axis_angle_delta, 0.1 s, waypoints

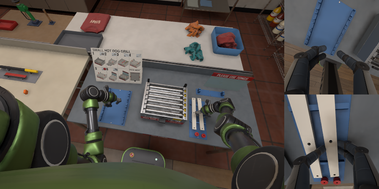R 504 -396 25, 0 0 -100, 5 -100 0, 24, tips 0 -21 144, 12 20 146, -12 20 146. L 414 259 212, 14 0 -99, 34 -94 5, 27, tips 0 22 146, 12 -21 147, -12 -21 147. Base. Camera 97 10 1016, 46 8 -88, 17 -99 0

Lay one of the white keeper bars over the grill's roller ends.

right position: 0.0 -0.1 0.1; rotation: -0.37 -0.56 0.74 0.7; gripper: 1.0; thumb: 0.0 2.0 -0.8; index: 0.0 -1.7 -0.6; middle: 0.0 -1.7 -0.6
left position: 0.0 0.0 -0.1; rotation: 0.35 0.07 -0.93 1.2; gripper: 2.6; thumb: 0.0 0.0 0.0; index: 0.0 0.1 0.0; middle: 0.0 0.0 0.0
base: 0.0 0.1 0.0
